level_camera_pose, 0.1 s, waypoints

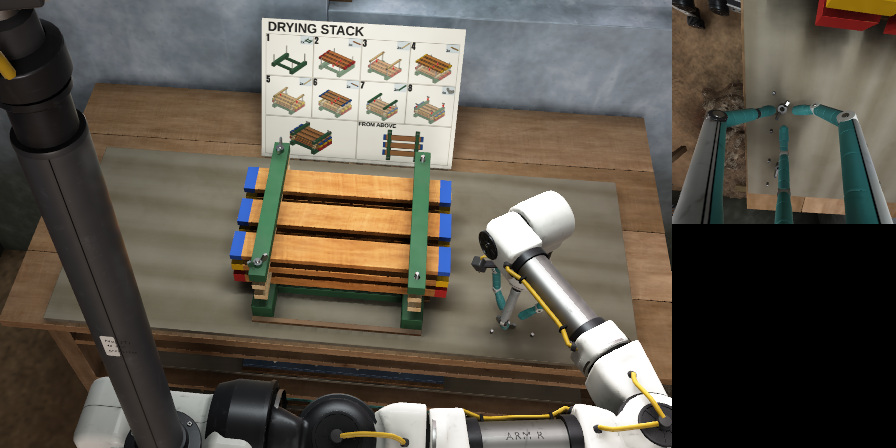R 306 1253 710, 0 100 0, 50 0 87, 30, tips 0 -21 199, 18 11 199, -19 11 199. Base. Camera 1302, -1 81 59, 100 1 0
R576813427500600500550500587030t500500500i500500500m500500500 B500500500

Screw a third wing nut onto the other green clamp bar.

R577813428500600501549500587030 B499499500
